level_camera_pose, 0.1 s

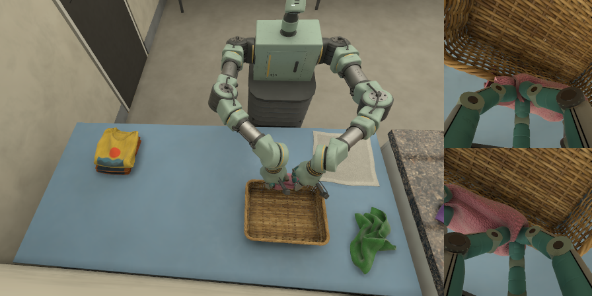R 142 903 352, 11 99 1, -99 10 11, 1, tips 0 -17 144, 7 -1 146, -3 0 145. L 240 903 344, -16 99 4, -58 -6 -81, 5, tips 0 9 145, 3 -7 145, -14 -2 146. Base. Camera 1835, -6 87 49, 100 7 0
R536726338511599501401510511001t500500500i500500500m500500500 L560726336484599504442494419005t500500500i500500500m500500500 B500500500

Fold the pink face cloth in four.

R535727331510599491401511510038t500527483i462484465m533482465 L560727329484598494442485420038t500471479i470523467m540516464
